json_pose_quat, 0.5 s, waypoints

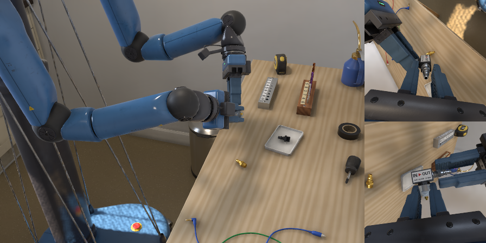R 533 63 145, 40 73 -55, -17 65 74, 20. L 513 108 153, 20 -64 -75, -36 66 -66, 27. Camera 735 -799 769, -32 74 -59, 94 35 -6
{"right": {"position": [0.533, 0.063, 0.145], "rotation": [0.221, 0.010, 0.880, 0.419], "gripper": 0.020}, "left": {"position": [0.513, 0.108, 0.153], "rotation": [0.027, -0.207, 0.911, -0.355], "gripper": 0.027}}

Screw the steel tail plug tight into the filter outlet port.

{"right": {"rotation": [0.221, 0.011, 0.880, 0.420], "gripper": 0.000}, "left": {"position": [0.512, 0.108, 0.153], "rotation": [-0.136, -0.591, 0.722, -0.332]}}
